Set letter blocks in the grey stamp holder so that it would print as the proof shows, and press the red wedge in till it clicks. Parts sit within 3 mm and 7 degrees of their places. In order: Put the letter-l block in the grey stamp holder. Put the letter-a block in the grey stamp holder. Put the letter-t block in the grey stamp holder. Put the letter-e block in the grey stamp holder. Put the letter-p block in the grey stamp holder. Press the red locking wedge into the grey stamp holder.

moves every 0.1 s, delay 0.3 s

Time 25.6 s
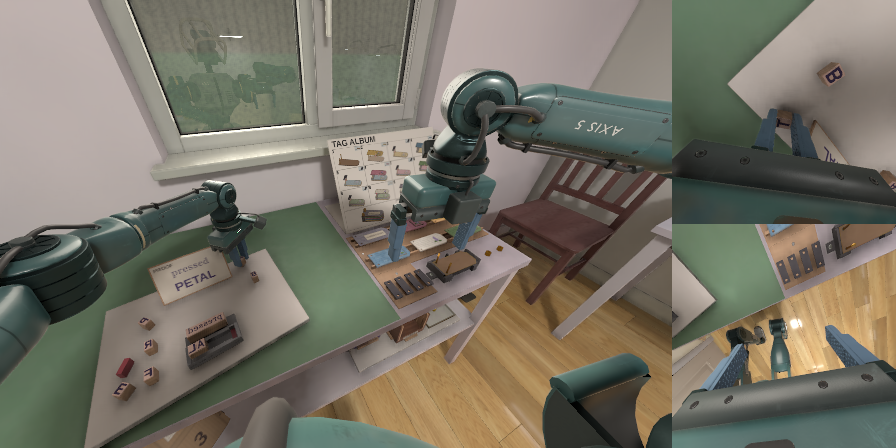C536 R535563320499600501597501522110e607520299 L431617367500600500470500405020e415549295

L500494499
L501486497500499501500
L501478488500495500500
L503475477500491500500
L503478463500483500500e459481480
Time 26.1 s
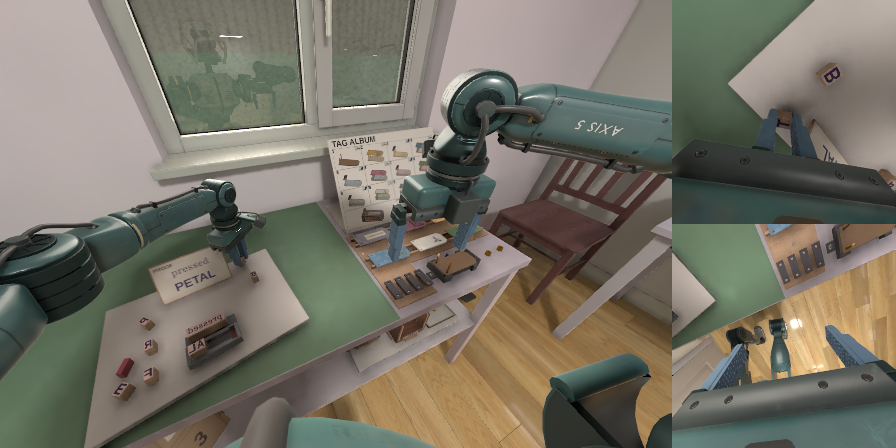C536 R535563320499600501597501523110e607520299 L431614367500600500471500404019e413547294

L505486452499477500500e459484475
L506493446499474500500e461490472
L506498445499473500500e466492472
L506500445499473499500e471493473
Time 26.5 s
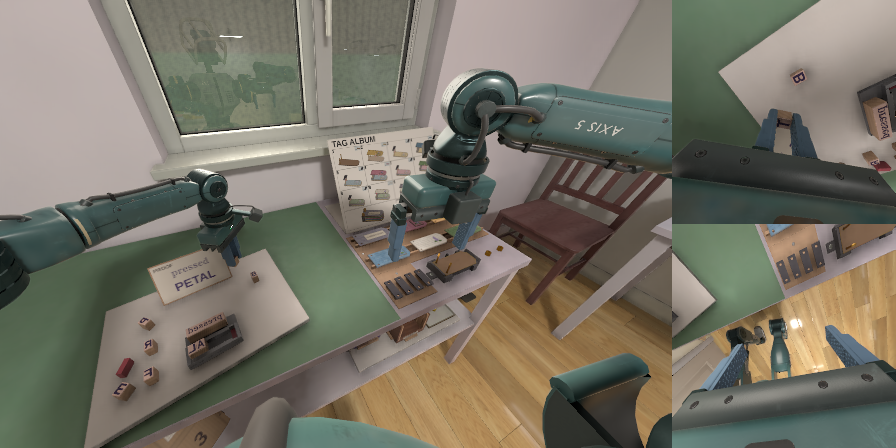C536 R535563321499600500597501523110e607520299 L433605352500600501494501400019e396540286

L506501446499473499500
L505502451499476500500
L505502457499479500500
L504503465499485500500
